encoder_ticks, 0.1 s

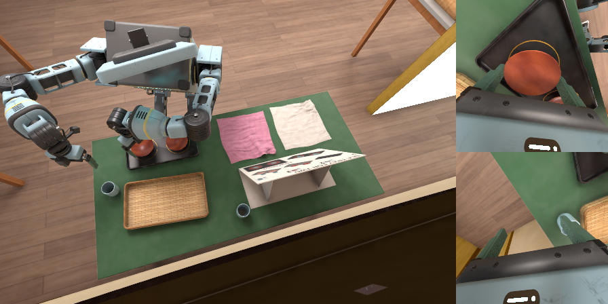R joints 146 45 -95 97 -80 94 -128, 562 -241 132, 11 -1 -99, -1 100 -1, 110. L joints 138 2 -93 100 98 -93 157, 421 -47 46, 7 13 -99, -86 50 1, 103. Torso joints 249. Base. Camera 841 342 999, -40 2 -91, -6 100 4
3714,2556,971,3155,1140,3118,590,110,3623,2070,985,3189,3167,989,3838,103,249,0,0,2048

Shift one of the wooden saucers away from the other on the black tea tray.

3714,2556,971,3155,1140,3118,590,110,3609,2068,973,3194,3151,1000,3844,82,249,0,0,2048
